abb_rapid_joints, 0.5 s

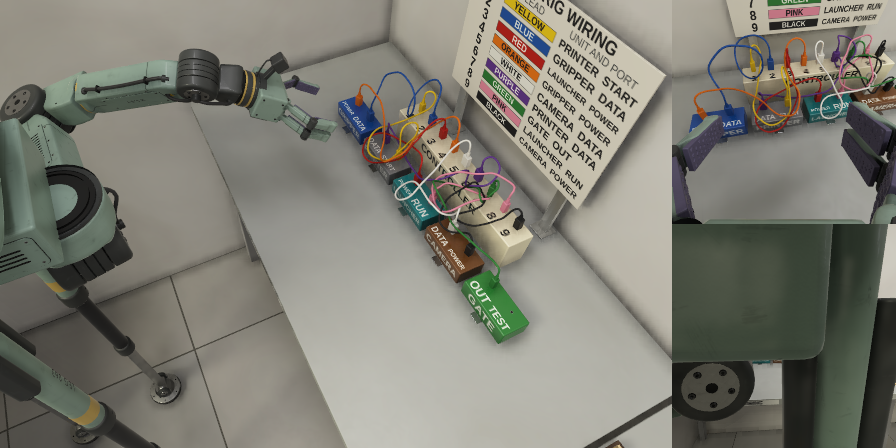R joints -101 83 70 137 -74 -54 151, 691 143 218, 85 -17 -50, -20 -98 0, 110. Torso joints 592. Base. Camera 394 -541 896, 25 52 -82, 90 -43 0
MoveAbsJ [-101.1,83.3,69.9,137.0,-73.6,-54.2,150.5], vmax, fine, tool0;
g_MoveTo 109.7;
Set_torso [592.0];
Set_base [0.0,0.0,0.0];

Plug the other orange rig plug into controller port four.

Stop;
